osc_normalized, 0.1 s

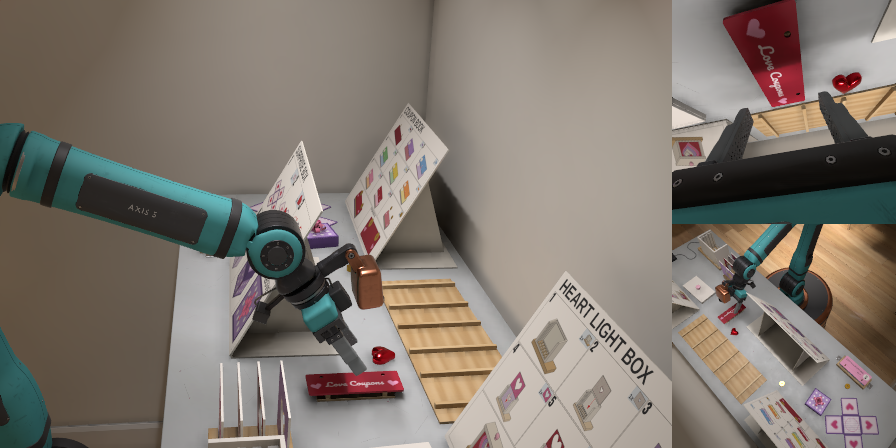R 519 -108 71, 54 -13 -83, 24 97 0, 75. Base. Camera 46 -1157 727, 36 86 -36, 93 -37 3

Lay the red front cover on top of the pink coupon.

[0.005, -0.001, -0.058, 0.000, 0.000, 0.000, -0.36, 0.000, 0.000, 0.000]
